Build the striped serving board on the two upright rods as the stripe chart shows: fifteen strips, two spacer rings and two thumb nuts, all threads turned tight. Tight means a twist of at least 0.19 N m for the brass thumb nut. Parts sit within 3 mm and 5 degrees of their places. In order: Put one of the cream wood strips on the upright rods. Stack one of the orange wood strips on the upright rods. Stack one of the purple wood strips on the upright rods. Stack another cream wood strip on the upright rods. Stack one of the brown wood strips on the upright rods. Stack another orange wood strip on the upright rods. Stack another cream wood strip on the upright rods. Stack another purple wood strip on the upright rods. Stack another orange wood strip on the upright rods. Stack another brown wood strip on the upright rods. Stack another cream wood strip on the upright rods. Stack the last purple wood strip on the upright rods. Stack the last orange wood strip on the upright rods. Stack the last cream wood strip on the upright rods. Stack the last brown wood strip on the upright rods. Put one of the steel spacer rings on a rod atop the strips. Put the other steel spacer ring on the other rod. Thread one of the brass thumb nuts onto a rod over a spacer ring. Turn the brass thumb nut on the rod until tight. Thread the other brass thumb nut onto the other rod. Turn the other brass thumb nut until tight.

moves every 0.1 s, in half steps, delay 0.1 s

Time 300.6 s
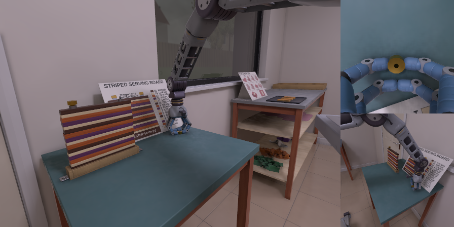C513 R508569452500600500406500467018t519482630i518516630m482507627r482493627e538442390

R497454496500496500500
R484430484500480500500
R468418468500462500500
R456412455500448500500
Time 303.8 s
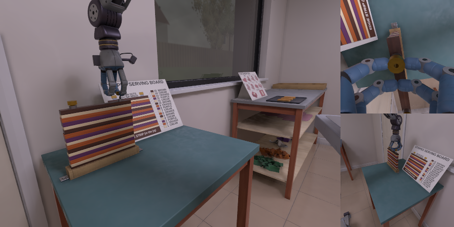C513 R452511393500600500557500418018t519482630i518516630m482507627r482493627e518401345

hold
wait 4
R500500502
R500504502
R502506500
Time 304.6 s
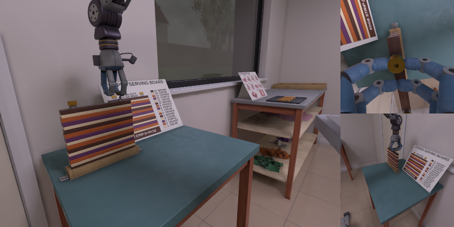C513 R452511394500600500557500418018t519482630i518516630m482507627r482493627e518401345

R500506500
R500504500
R500506500
R500506500
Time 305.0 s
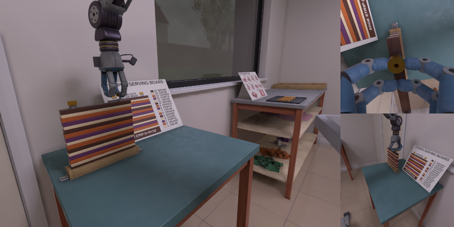C513 R452513394500600500557500418018t519482630i518517630m482507627r482493627e517401346

R500506500
R500504500
hold
hold
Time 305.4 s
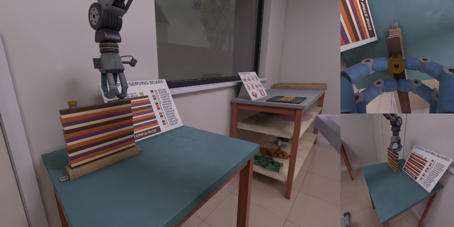C513 R452514393500600500557500418018t519482630i518517630m482507627r482493627e517402346

hold
R499500504500522500500
R497500506500548500500
R495500511500578500500
R496500517500604500500
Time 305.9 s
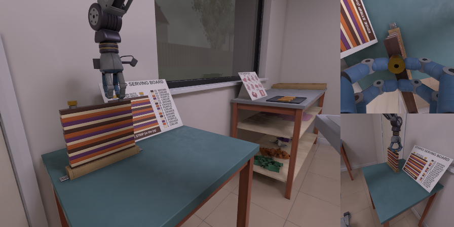C513 R452514394500600500537500407018t519482630i518517630m482507627r482493627e517403347

R499500520500616500500
R503500520500618500500
R508500517500618500500
R510500515500618500500
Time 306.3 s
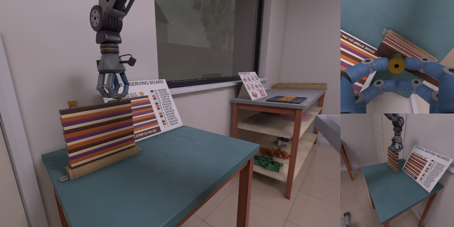C513 R451514398500600500465500406018t519482630i518517630m482507627r482493627e516404348

R514500514500618498500
R517500510500618498500
R519500506500618500500
R519500504502616500500t499505498i501490495m500499500r500501500
